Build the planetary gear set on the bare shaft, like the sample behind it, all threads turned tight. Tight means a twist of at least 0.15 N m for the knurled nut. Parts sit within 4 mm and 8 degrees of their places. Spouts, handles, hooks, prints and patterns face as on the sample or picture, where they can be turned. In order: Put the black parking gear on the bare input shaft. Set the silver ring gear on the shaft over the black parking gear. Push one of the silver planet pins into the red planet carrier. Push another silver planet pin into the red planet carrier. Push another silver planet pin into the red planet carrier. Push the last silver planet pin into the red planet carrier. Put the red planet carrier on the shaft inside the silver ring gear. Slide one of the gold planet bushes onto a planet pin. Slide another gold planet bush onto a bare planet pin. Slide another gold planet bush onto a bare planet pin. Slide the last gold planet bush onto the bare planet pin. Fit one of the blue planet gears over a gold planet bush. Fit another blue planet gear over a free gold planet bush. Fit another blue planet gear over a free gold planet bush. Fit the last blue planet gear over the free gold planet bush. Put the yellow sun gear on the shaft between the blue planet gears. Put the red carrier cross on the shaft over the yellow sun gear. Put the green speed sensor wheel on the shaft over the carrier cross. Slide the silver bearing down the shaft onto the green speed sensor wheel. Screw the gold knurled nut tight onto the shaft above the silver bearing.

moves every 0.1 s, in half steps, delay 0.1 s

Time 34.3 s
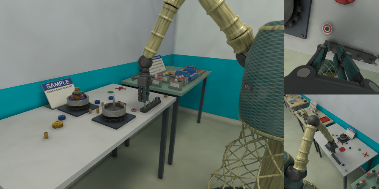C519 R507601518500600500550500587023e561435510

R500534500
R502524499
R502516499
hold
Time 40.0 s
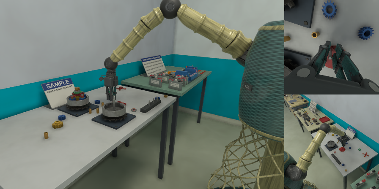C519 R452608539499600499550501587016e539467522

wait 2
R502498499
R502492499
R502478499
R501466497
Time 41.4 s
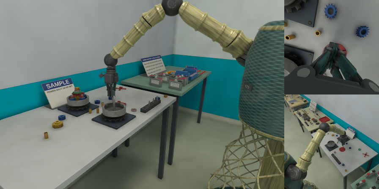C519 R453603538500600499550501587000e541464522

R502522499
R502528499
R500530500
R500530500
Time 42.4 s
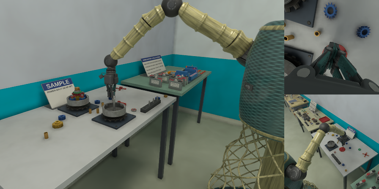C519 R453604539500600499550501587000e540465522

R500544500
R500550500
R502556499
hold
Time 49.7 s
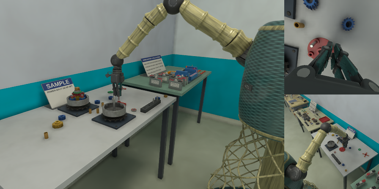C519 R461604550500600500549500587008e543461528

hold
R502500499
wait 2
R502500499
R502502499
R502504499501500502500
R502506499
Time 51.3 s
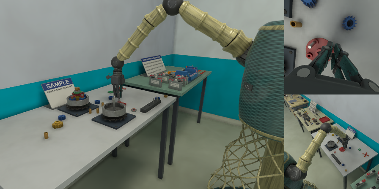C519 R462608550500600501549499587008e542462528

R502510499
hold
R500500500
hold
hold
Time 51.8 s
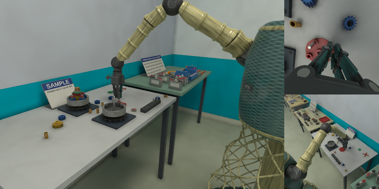C519 R462608550500600501549499587008e542463528

hold
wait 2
R502500499500500500510
R502500499500500500508
hold
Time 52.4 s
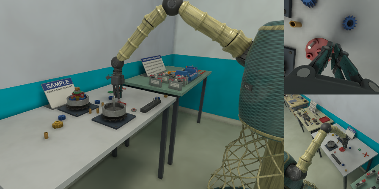C519 R462608550500600501549499587013e542463528

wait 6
R499498498
hold
R500498500
hold
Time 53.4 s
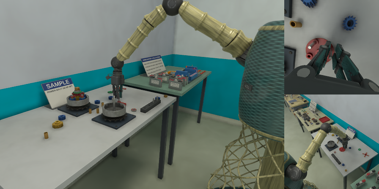C519 R462608550500600501549499587016e542463528

hold
R502496499
R502490499
R500480500
R500472500
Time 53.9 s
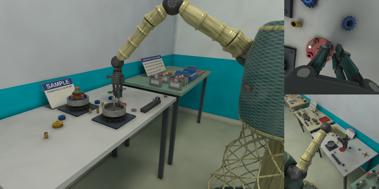C519 R462606550500600501549499587016e543462528

R501474497
R501480497501500502484
R502488499
R503496498500500500500
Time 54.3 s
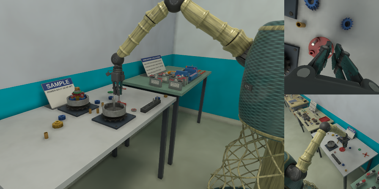C519 R462602550499600502549499587004e544459527

R502504496
R501510497
R500514500
R500518500
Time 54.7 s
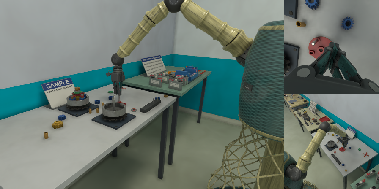C519 R462603550499600501549499587000e544459527

R502522499
R502530499
R500532500
R500502500
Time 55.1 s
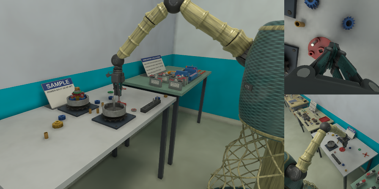C519 R462604550499600501549499587000e544460527

R500502500
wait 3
R500494500
R500484500
R506468499
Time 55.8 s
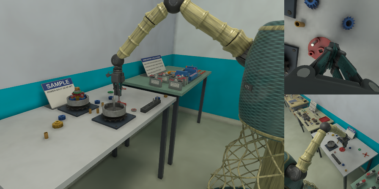C519 R462604550499600501549499587000e544459527

R512458497500500500524
R523456495
R532460494
R546468495
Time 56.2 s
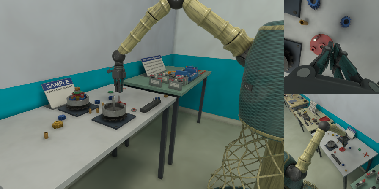C519 R465596549499600501549499587014e548453526

R560472494
R576478490
R589484488499500498500
R595490486
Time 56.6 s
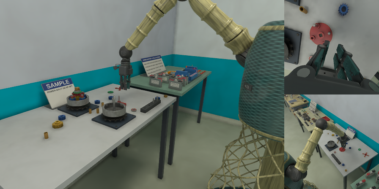C519 R478590548499600501549499587024e556442526

R600498487
R600506487
R600512487499500498500
R595518486
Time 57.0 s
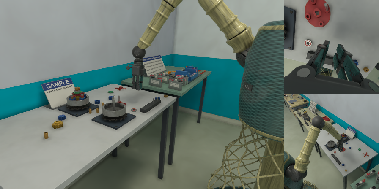C519 R499589545499600501549500587024e566432526

R587522489
R570524492499502498500
R551522495
R530520495499500498500
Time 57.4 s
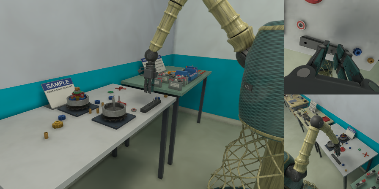C519 R518594543499600500550500587024e570428527

R517516497
R503508498
hold
R500500500
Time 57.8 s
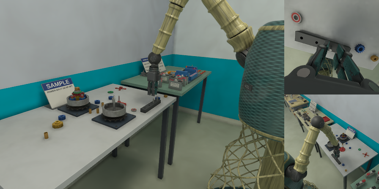C519 R522597543500600500550500587024e570429528

hold
hold
hold
R502504499
R502512499
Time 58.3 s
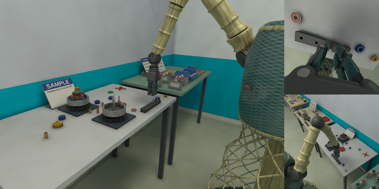C519 R522597543500600500550500587024e569429528

R500526500
R499538498
R499540498
R500532500
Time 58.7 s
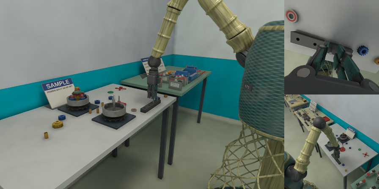C519 R522604543500600500550500587024e566433529

R502522499
R502516499
hold
hold
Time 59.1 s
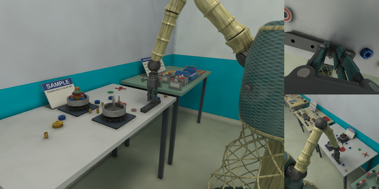C519 R522609543500600500550500587024e562437531

R501498497500500500476
hold
R500500500
hold
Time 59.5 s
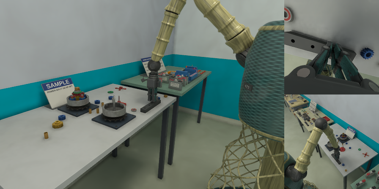C519 R522609542500600500550500587008e562437531

hold
hold
R500490500
R500478500
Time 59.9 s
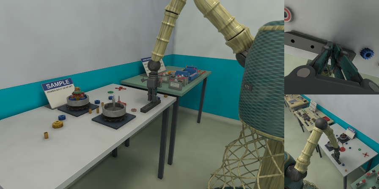C519 R522608543500600500550500587008e562437531

R499462498
R499454498
R491456496
R481464495
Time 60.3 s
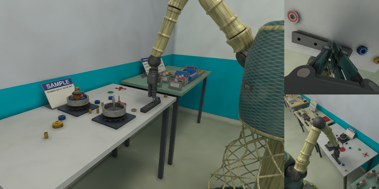C519 R522600542500600500550500587008e566432529

R465470493
R453476489
R432480485
R416488482
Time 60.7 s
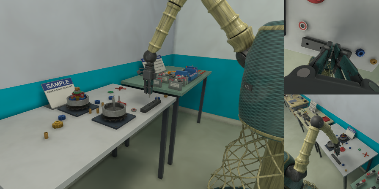C519 R513594541500600500550500587008e568430526

R402498478
R395504478
R395510475
R398516476
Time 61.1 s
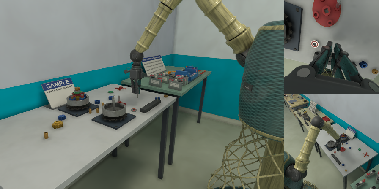C519 R489594535501600500550500587008e558439519

R399524478
R405528479
R422530485
R442528489
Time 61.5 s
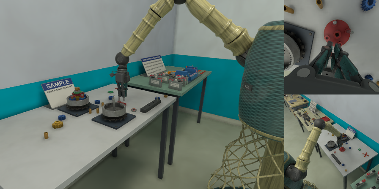C519 R470599531501600500550500587008e549449516

R465524493
R483518496
R496510498
hold
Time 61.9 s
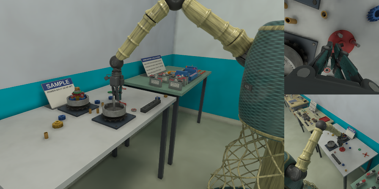C519 R463604530500600500550500587008e543457515

hold
R500498500
hold
R500502500
R503506501
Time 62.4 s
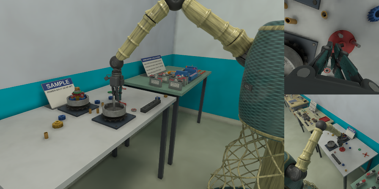C519 R463604530500600500550500587008e543457515

R503508501
R502508499
R500508500502500499500
R500508500
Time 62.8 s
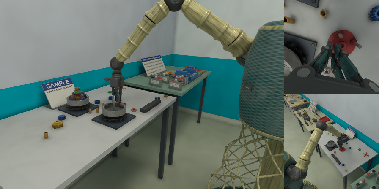C519 R464606530500600500550500587008e543458515

R502508499
R502508499
R502510499
R502512499500500500500
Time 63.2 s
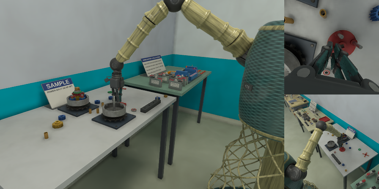C519 R464607530500600500550499587008e542459514

R502512499
R500500500
hold
hold
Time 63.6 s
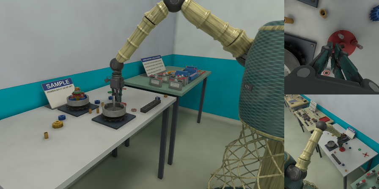C519 R464608530500600500550500587008e542459514

hold
hold
hold
R502500499500500500510
R502500499500500500508
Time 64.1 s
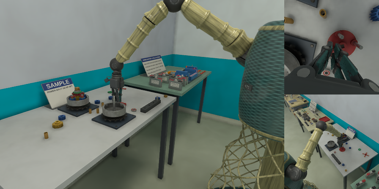C519 R464608530500600500550499587009e542459514

hold
hold
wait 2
R500494500
R500486500
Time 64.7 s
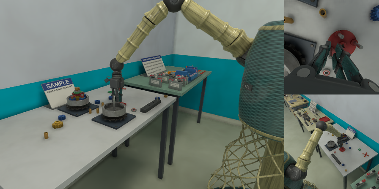C519 R464608530500600500550500587016e542459514

R502478499
R502472499
R500474500
R499484498500500500484
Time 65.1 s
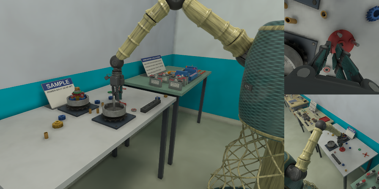C519 R464603530500600500550500587016e544457514

R499494498
R499498498
R499504498
R501510497
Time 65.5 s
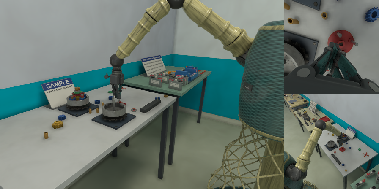C519 R463601530500600500550500587000e544455514

R501516497
R500520500
R500528500
R501534502
